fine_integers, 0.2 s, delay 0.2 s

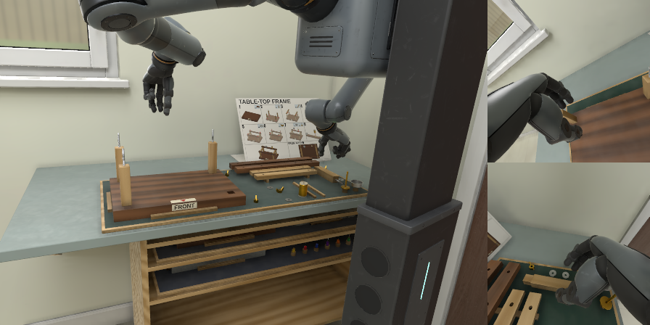R 336 -294 120, 41 -20 -89, -44 -90 0, 44, tips 17 16 123, 26 77 125, 6 77 125, -13 40 66. L 517 262 281, -1 0 -100, -100 0 1, 44, tips 17 -16 124, 26 -77 124, 6 -77 124, -13 -40 66. Base. Camera -419 670 432, 76 -58 -29, -60 -80 4
33575,-29416,11968,28777,-6709,7038,4428,1659,1636,12331,2628,7703,12485,560,7725,12458,-1310,4013,6635,51659,26192,28133,22206,-22185,-108,4435,1701,-1623,12385,2630,-7713,12447,560,-7703,12431,-1311,-4023,6628,0,0,0

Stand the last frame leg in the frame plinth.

32631,-30838,7159,29186,-4193,8481,4420,1686,1649,12329,2644,7720,12482,560,7724,12454,-1312,4015,6641,51691,26191,28137,22210,-22187,-110,4428,1706,-1625,12389,2655,-7716,12445,560,-7691,12428,-1329,-3990,6590,-5,1,-1
